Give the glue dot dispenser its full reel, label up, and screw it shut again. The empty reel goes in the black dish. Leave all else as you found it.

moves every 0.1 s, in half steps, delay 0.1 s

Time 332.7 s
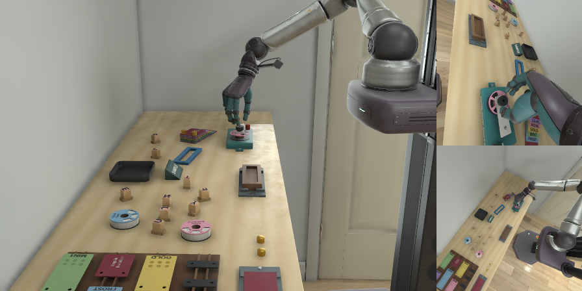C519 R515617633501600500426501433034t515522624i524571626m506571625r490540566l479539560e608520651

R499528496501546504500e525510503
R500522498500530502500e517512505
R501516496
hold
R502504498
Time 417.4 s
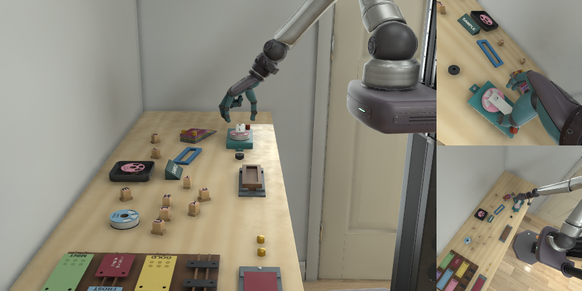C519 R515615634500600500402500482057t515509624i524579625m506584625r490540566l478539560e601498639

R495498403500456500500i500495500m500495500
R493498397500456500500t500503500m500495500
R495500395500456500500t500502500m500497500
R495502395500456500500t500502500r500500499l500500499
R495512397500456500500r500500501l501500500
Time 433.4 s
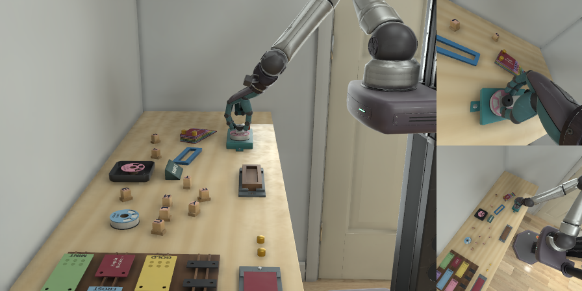C519 R515621633501600500408501539033t515523624i524570625m506571625r490540566l478539559e598503642

R502496502498352502500
R503494504498352502500e432488475
R505496505498350500500
R505496505500348498500
R505498503500348498500
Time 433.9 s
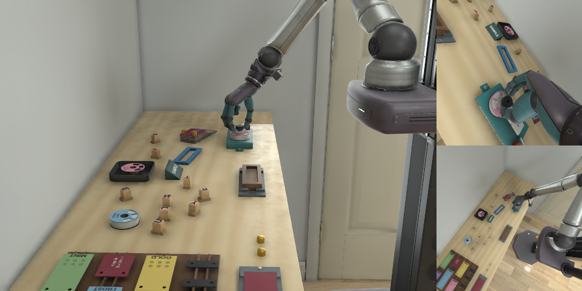C519 R515621632499600501418500443033t515523624i524570625m506571625r490540566l478539559e586500637

R505498503500348498500t500501500
R503498504500348498500
R501498504500348498500
R498498502502348498500
R498498502502348498500
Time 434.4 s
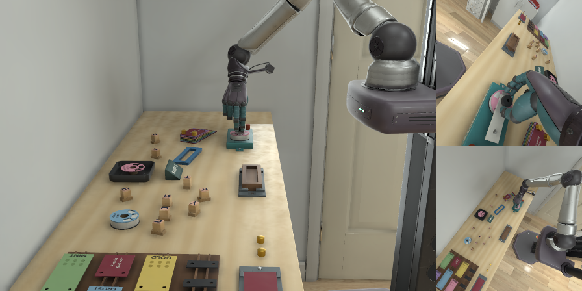C519 R516621633499600500518500402032t515523624i524570625m506571625r490540566l478539559e570511637

R498498500502348498500
R498496500502348498500
R496496499500368498500
R495496497500412498500
R495498497500454498500
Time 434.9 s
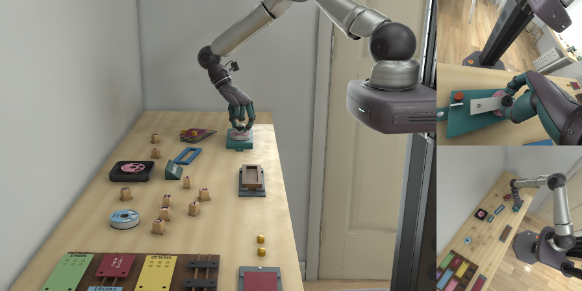C519 R516620633500600500587500451032t515523624i524570625m506571625r490540566l478539559e557514629

hold
hold
hold
hold
Rt500504500i500495500m500495500
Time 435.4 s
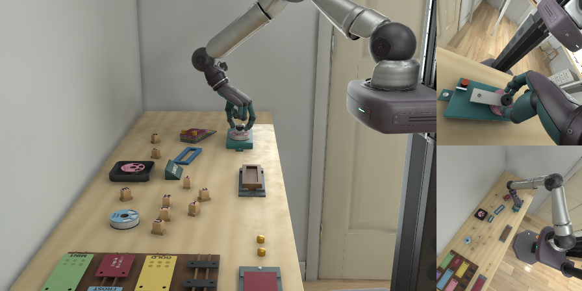C519 R515620633500600500593500463032t515523624i524570625m506571625r490540566l478539559e555514628

hold
Rt500504500i500495500m500495500
Rt500503500i500494500m500495500
R502498500t500503500m500495500
Rt500499501i500499500m500494500
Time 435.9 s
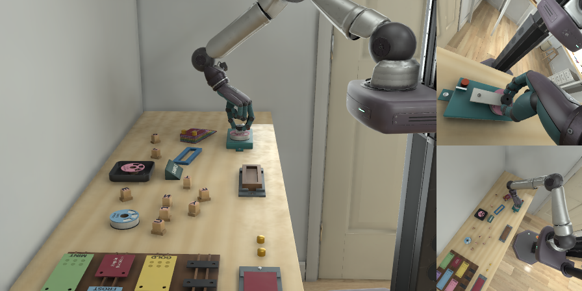C519 R515620633500600500593500463021t515527624i524564626m506563626r490540566l478539559e555514628

Rt500508498i499495498m500496498r500500499
Rt501520494i498490497m500492496r500500497l501501498
Rt503529489i498486495m500488493
Rt502520493i499489496m500491495r500500497l501501497
R502498500500520500500t501517494i499490497m500491496r500500497
R502498500500564502500l501500498
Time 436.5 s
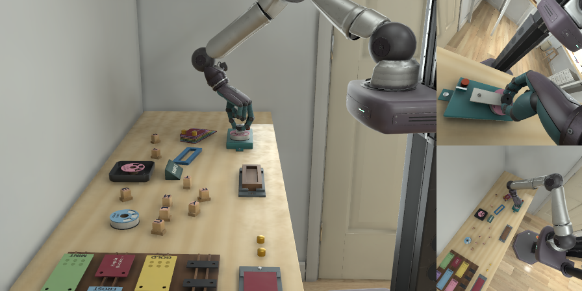C519 R515621633500600500591500458018t515530624i525562625m506563625r490540562l479540556e555515628

R502498500500606502500r500500497l500500498
R502498500500636500500
R502498500500648500500t504519494r500501497l500500498
R502498500500652500500r500501497l500501498
R502498500500652500500t505522493i497489496m499490496l500501498
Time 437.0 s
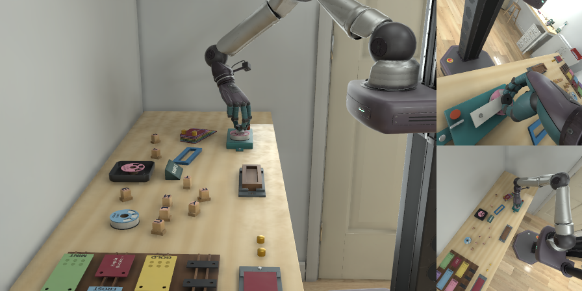C519 R515621633500600501524501403018t514530624i525562625m506562625r490541558l478541553e566513636

R502498500498654500500t505525491i497488495m499489495r500501498l500501498
R502498500498654502500t505526490i497487495m499488494
R502496498498654502500m500489495r500501499l500501499
R502496498500654502500t504524491i498488496m500491496r499502499
R502496498500652500500t503519494i498490497m501494498
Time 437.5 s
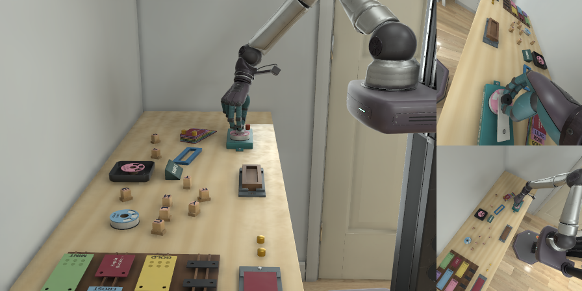C519 R515621633500600500436500423017t516529624i524562625m505561624r490542556l478542551e584502638

R502498498500652500500t503522492i497489496m500493497
R502498498500650500500t504526491i497488496m500491497
R504498497500648500500t504528490i497488496m500491496e579528535
R504498497502646500500
R504498497502644500500t504528489
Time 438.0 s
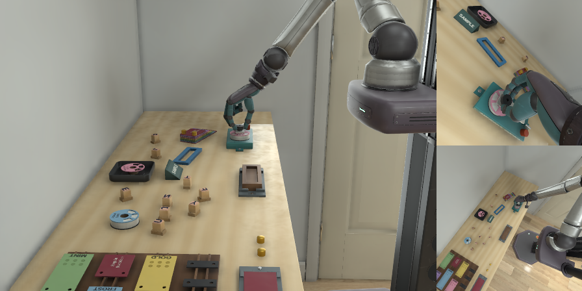C519 R515621633500600500401500514017t515529624i524561625m506560624r489543556l478542551e598501641

R502498498502646500500e477568537
R502498498502650500500
R499498496502652502500e395552505
R499498496502652500500
R499498496502652500500e381554487
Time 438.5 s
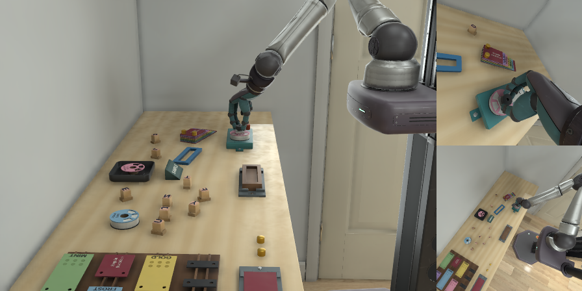C519 R515621633500600499460501592017t515530624i524562625m506561625r489543556l478542551e587512645

R499498496502652500500
R500498498502652498500e403560483
R498498498502652498500
R498498498502652498500e435566491
R498498498500652498500
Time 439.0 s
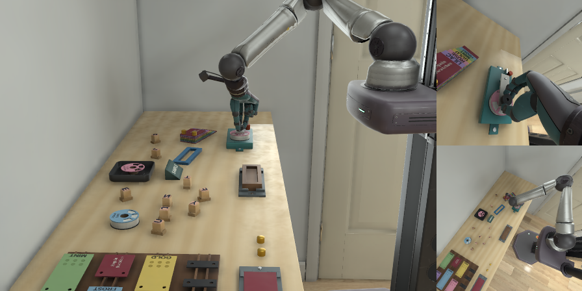C519 R515621633499600500558500582017t515530624i524562625m506561625r489543556l478542551e569523642

R500498498500652498500e462546493
R500498498500652500500t504526490i498486495
R500498500500654500500
R500498500500654500500
R500498500500654500500
